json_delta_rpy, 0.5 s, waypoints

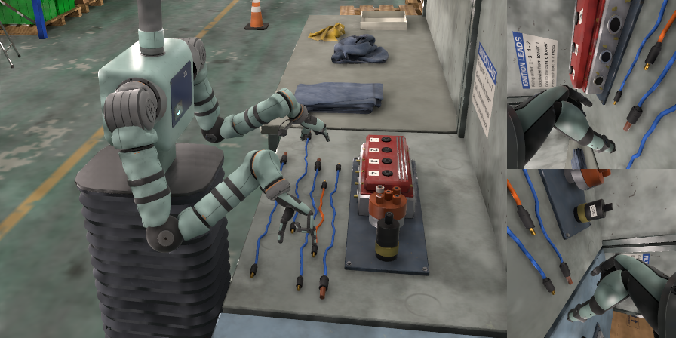R 428 -254 919, 1 -54 -84, 100 2 0, 48, tips 13 -3 105, 13 78 107, 5 37 63. L 416 349 922, -1 54 -84, -100 -2 0, 49, tips 13 3 105, 13 -79 106, 5 -37 62. Base. Camera 576 -1479 1729, -18 88 -45, 98 18 -4

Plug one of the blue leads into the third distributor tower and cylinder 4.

{"right": {"position": {"x": 0.9, "y": 0.7, "z": -26.7}, "grip": 0.23, "thumb": {"thumb_x": 0.0, "thumb_y": 21.7, "thumb_z": 0.0}, "index": {"index_x": 0.1, "index_y": -18.7, "index_z": -1.3}, "middle": {"middle_x": 0.0, "middle_y": 0.0, "middle_z": -0.1}}, "left": {"position": {"x": 1.0, "y": -0.2, "z": -27.1}, "rotation": {"roll": 0.0, "pitch": 0.0, "yaw": -0.1}, "grip": 0.38, "thumb": {"thumb_x": 0.0, "thumb_y": -14.2, "thumb_z": 0.0}, "index": {"index_x": 0.1, "index_y": 11.3, "index_z": -0.9}, "middle": {"middle_x": 0.0, "middle_y": 0.0, "middle_z": -0.1}}, "base": {"forward": 0.5, "left": 0.5, "turn_left": 0.0}}
